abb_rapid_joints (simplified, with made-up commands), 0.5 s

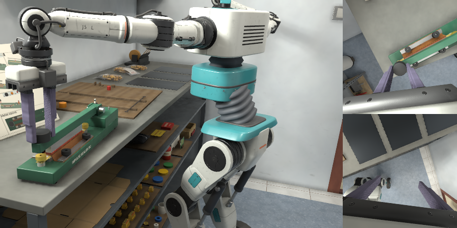R joints 105 80 -82 113 -79 110 -138, 361 -399 198, 0 0 -100, -13 -99 0, 128. L joints 80 114 -79 47 92 -94 -59, 45 816 115, 0 0 -100, 14 -99 0, 43. Torso joints 326. Base. Camera -673 1228 428, 59 -75 -30, -77 -64 5
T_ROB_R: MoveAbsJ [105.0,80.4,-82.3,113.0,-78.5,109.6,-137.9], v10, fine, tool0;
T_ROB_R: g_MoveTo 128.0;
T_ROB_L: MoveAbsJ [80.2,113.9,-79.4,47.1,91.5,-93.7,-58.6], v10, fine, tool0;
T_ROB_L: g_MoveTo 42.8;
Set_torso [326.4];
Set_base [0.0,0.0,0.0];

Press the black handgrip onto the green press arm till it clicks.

T_ROB_R: MoveAbsJ [105.0,80.4,-82.3,113.1,-78.6,109.5,-138.0], v10, fine, tool0;
T_ROB_L: MoveAbsJ [80.1,113.5,-79.3,46.3,91.6,-93.9,-59.0], v10, fine, tool0;
T_ROB_L: g_MoveTo 59.8;
